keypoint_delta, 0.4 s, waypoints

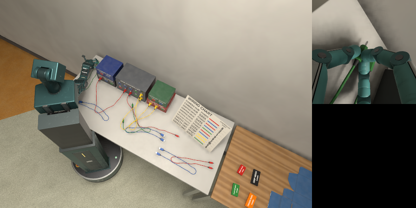R -451 1622 1293, 46 56 69, 88 -41 -25, 5, tips 0 -15 152, 3 2 146, -12 7 151. Base. Camera 2449, 7 88 47, 100 -8 0

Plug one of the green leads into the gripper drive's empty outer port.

R498479496505497498496501501t500503499i506503504m503498499 B501500500
